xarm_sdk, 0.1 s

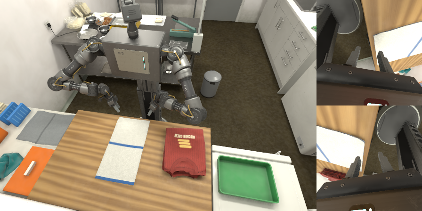R 222 -162 81, 12 39 -91, -86 -41 -29, 48. L 204 113 84, 16 -39 -90, 90 -31 30, 48. Base. Camera 905 368 1143, -58 -16 -79, -23 97 -3
right.set_servo_cartesian([222.0, -161.7, 80.5, -162.2, 16.7, -59.1])
right.set_gripper_position(373)
left.set_servo_cartesian([204.5, 112.8, 84.1, 161.9, 17.8, 65.2])
left.set_gripper_position(371)
base.move(0.0, 0.0, 0.0)

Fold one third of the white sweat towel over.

right.set_servo_cartesian([230.5, -156.7, 82.1, -165.0, 13.4, -56.6])
right.set_gripper_position(396)
left.set_servo_cartesian([214.5, 114.2, 82.6, 164.9, 13.9, 62.3])
left.set_gripper_position(394)
base.move(0.1, 0.0, 0.0)
